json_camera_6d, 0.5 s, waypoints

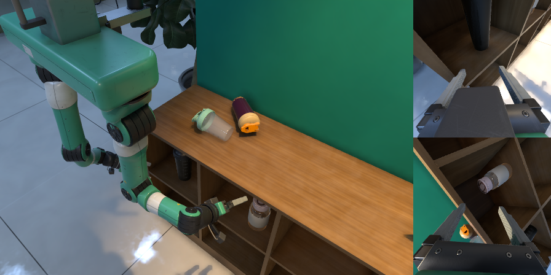R 97 234 1072, 60 -3 80, -70 46 55, 80. L -282 162 1469, 84 33 44, 12 67 -73, 80. Base. Camera 1552, 0 -74 -67
{"right": {"position": [0.097, 0.234, 1.072], "rotation": [0.387, 0.885, -0.259, -0.698, 0.464, 0.546], "gripper": 0.080}, "left": {"position": [-0.282, 0.162, 1.469], "rotation": [0.532, -0.669, -0.519, 0.124, 0.668, -0.734], "gripper": 0.080}, "base": [0.000, 0.000, 0.000]}

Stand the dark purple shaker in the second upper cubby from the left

{"right": {"position": [0.097, 0.143, 1.047], "rotation": [0.895, 0.300, -0.331, -0.201, 0.932, 0.301], "gripper": 0.080}, "left": {"position": [-0.287, 0.161, 1.469], "rotation": [0.532, -0.670, -0.518, 0.123, 0.666, -0.736], "gripper": 0.080}, "base": [0.000, 0.000, 0.000]}
